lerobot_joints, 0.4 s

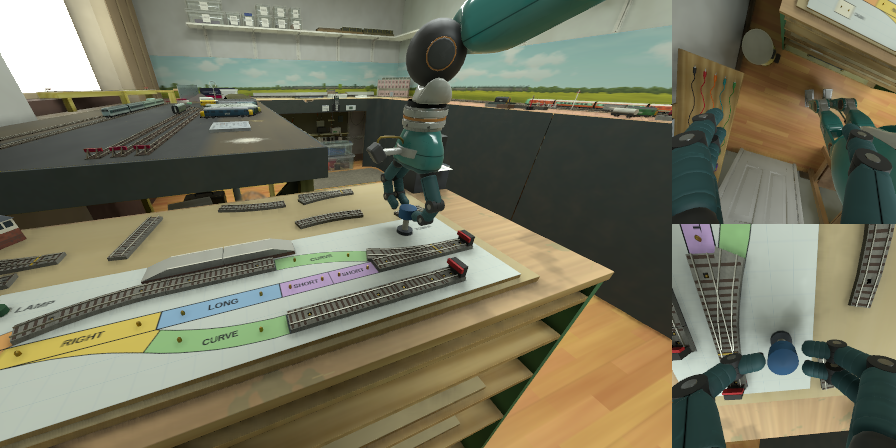R joints 67 96 -80 116 85 -62 62, 372 -420 55, 4 -4 -100, 92 -39 6, 35, tips 0 -27 129, 12 25 130, -12 26 131. L joints 99 116 -60 127 122 -102 124, 272 377 342, 0 0 -100, -9 -100 0, 126, tips 0 75 145, 12 -74 147, -12 -74 147. Torso joints 474. Base. Head -43 30. Camera 174 -62 255, 64 -59 -49, -68 -73 0
{"right_j1.pos": 67.5, "right_j2.pos": 95.5, "right_j3.pos": -79.7, "right_j4.pos": 115.7, "right_j5.pos": 84.5, "right_j6.pos": -62.3, "right_j7.pos": 61.6, "right_grip.pos": 28, "right_thumb_x.pos": 0.0, "right_thumb_y.pos": -27.0, "right_thumb_z.pos": 129.1, "right_index_x.pos": 11.5, "right_index_y.pos": 25.0, "right_index_z.pos": 130.2, "right_middle_x.pos": -11.5, "right_middle_y.pos": 25.6, "right_middle_z.pos": 130.7, "left_j1.pos": 98.6, "left_j2.pos": 115.5, "left_j3.pos": -60.3, "left_j4.pos": 126.8, "left_j5.pos": 122.3, "left_j6.pos": -101.7, "left_j7.pos": 124.2, "left_grip.pos": 100, "left_thumb_x.pos": 0.0, "left_thumb_y.pos": 75.1, "left_thumb_z.pos": 145.4, "left_index_x.pos": 11.5, "left_index_y.pos": -74.1, "left_index_z.pos": 146.5, "left_middle_x.pos": -11.5, "left_middle_y.pos": -74.1, "left_middle_z.pos": 146.5, "t1.pos": 474.0, "forward.pos": 0.0, "left.pos": 0.0, "turn_left.pos": 0.0, "pan.pos": -43.1, "tilt.pos": 29.6}

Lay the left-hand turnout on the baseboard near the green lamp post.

{"right_j1.pos": 67.4, "right_j2.pos": 101.8, "right_j3.pos": -78.3, "right_j4.pos": 115.7, "right_j5.pos": 89.8, "right_j6.pos": -62.5, "right_j7.pos": 49.1, "right_grip.pos": 28, "right_thumb_x.pos": 0.0, "right_thumb_y.pos": -26.9, "right_thumb_z.pos": 129.2, "right_index_x.pos": 11.5, "right_index_y.pos": 24.6, "right_index_z.pos": 130.1, "right_middle_x.pos": -11.5, "right_middle_y.pos": 25.9, "right_middle_z.pos": 130.6, "left_j1.pos": 98.6, "left_j2.pos": 115.5, "left_j3.pos": -60.3, "left_j4.pos": 126.9, "left_j5.pos": 122.3, "left_j6.pos": -101.7, "left_j7.pos": 124.2, "left_grip.pos": 100, "left_thumb_x.pos": 0.0, "left_thumb_y.pos": 75.1, "left_thumb_z.pos": 145.4, "left_index_x.pos": 11.5, "left_index_y.pos": -74.1, "left_index_z.pos": 146.5, "left_middle_x.pos": -11.5, "left_middle_y.pos": -74.1, "left_middle_z.pos": 146.5, "t1.pos": 474.1, "forward.pos": 0.1, "left.pos": 0.1, "turn_left.pos": 0.0, "pan.pos": -42.9, "tilt.pos": 29.5}
